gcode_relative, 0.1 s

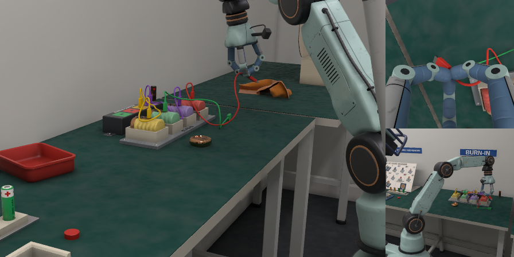R 407 -378 135, -20 -14 -97, 71 66 -25, 0, tips 0 -6 131, 8 4 133, -8 4 133. Base. Camera -85 1070 381, 40 -88 -26, -91 -42 3

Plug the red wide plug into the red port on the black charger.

G91 G1 X11.5 Y10.0 Z2.9 A2.1 B-2.2 C-2.6 S18.1
M100 (index) -1.0 0.0 -1.4
M100 (middle) 1.0 -0.5 -1.4
